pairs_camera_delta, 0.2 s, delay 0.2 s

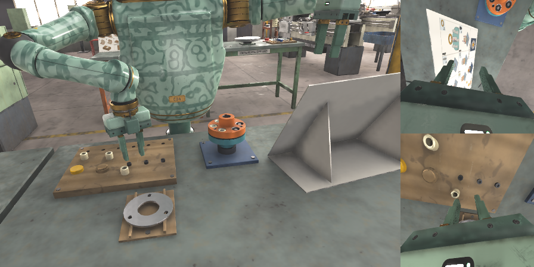R -184 54 723, 5 90 43, 85 -27 46, 34. L 319 -209 664, -4 91 40, -12 -40 91, 60. Base. Camera 408, -5 -90 -43

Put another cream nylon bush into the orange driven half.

R: position x=-29 y=+18 z=-3 rotation rx=-0.6 ry=-5.5 rz=-2.0 | L: position x=+0 y=+0 z=+0
